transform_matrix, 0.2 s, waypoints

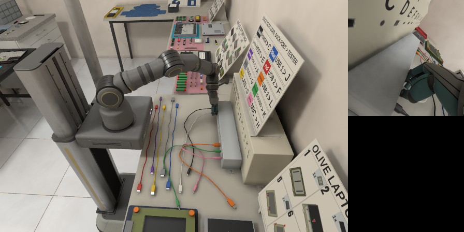R 494 190 45, 8 -3 -100, -6 -100 2, 6, tips 8 30 103, 20 49 105, 3 50 105. Base. Camera 394 -649 776, -10 73 -67, 99 9 -5
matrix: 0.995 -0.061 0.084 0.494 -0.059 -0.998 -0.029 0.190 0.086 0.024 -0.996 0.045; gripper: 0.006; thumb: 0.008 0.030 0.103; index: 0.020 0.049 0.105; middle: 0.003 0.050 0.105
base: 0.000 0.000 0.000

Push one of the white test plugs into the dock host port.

matrix: 0.994 -0.060 0.093 0.503 -0.058 -0.998 -0.025 0.189 0.094 0.019 -0.995 0.045; gripper: 0.000; thumb: 0.016 0.056 0.090; index: 0.017 0.034 0.099; middle: 0.005 0.036 0.098
